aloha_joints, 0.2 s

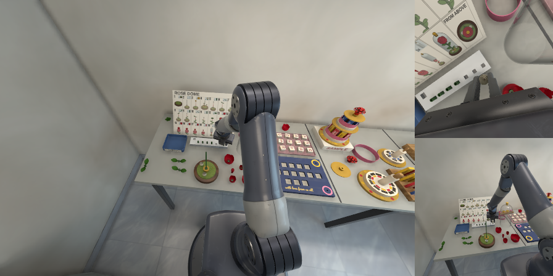R joints -16 52 87 -21 28 52, 569 112 73, 28 -9 -96, -31 -95 0, 20. Torso joints 538. Base. Head 6 50. Camera 18 162 779, 63 6 -77, 10 -100 0
[-0.288, 0.906, 1.526, -0.368, 0.488, 0.906, 0.18, 0.538, 0.000, 0.000, 0.000, 0.099, 0.878]

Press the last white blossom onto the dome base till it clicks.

[-0.289, 0.878, 1.585, -0.322, 0.427, 0.726, 0.18, 0.538, 0.000, 0.000, 0.000, 0.100, 0.878]
